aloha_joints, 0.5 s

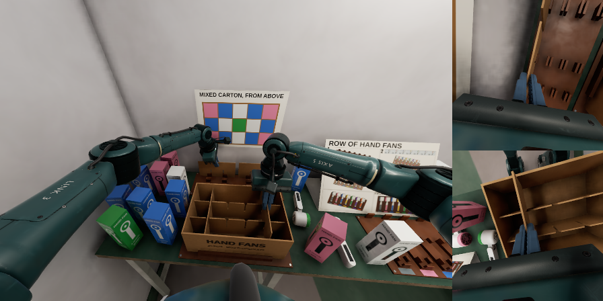R joints 77 30 -84 97 -90 96 -114, 417 -97 145, -20 0 -98, -1 100 0, 2. L joints 80 12 -97 42 94 -59 -62, 667 102 92, 25 -21 -95, -97 -1 -25, 6. Torso joints 419. Base. Head 5 36. Camera 117 8 576, 80 7 -59, 9 -100 0
[1.405, 0.209, -1.687, 0.724, 1.638, -1.029, -1.084, 0.06, 1.342, 0.517, -1.461, 1.691, -1.579, 1.671, -1.982, 0.02, 0.419, 0.000, 0.000, 0.000, 0.087, 0.630]

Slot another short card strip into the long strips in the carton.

[1.406, 0.216, -1.690, 0.739, 1.631, -1.018, -1.078, 0.00, 1.275, 0.507, -1.503, 1.656, -1.648, 1.600, -2.010, 0.00, 0.419, 0.000, 0.000, 0.000, 0.088, 0.630]
